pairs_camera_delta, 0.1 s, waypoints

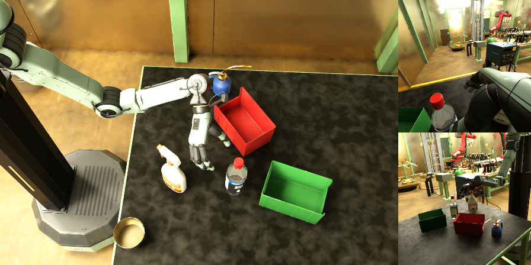R 68 79 1465, 54 69 48, -56 72 -40, 95, tips 19 -1 148, 27 113 150, 5 113 150, -16 114 145. Camera 1552, -1 -49 -87

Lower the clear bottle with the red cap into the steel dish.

position x=+3 y=-5 z=+8 rotation rx=+0.3 ry=-0.1 rz=-0.8 grip=-1 thumb thumb_x=+0 thumb_y=+1 thumb_z=+0 index index_x=+0 index_y=+0 index_z=+0 middle middle_x=+0 middle_y=+0 middle_z=+0 ring ring_x=+0 ring_y=+0 ring_z=+0
